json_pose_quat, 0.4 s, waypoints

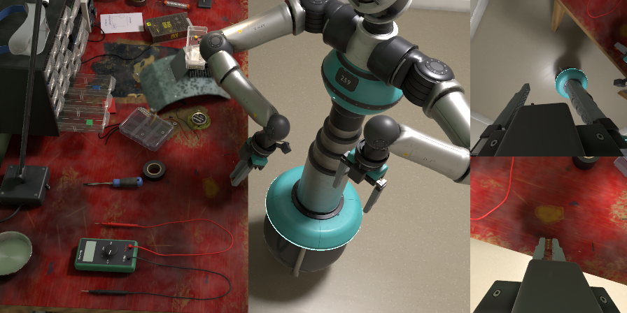R 384 -83 26, 34 -22 -92, -54 -84 0, 14. L 331 230 246, 0 0 -100, 0 -100 0, 80. Camera 1071 484 1274, -47 -39 -79, -72 69 8
{"right": {"position": [0.384, -0.083, 0.026], "rotation": [0.059, 0.940, -0.273, 0.197], "gripper": 0.014}, "left": {"position": [0.331, 0.230, 0.246], "rotation": [0.002, 1.000, 0.000, 0.000], "gripper": 0.080}}

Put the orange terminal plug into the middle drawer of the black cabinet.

{"right": {"position": [0.422, -0.208, 0.104], "rotation": [0.062, 0.929, -0.309, 0.194], "gripper": 0.000}}
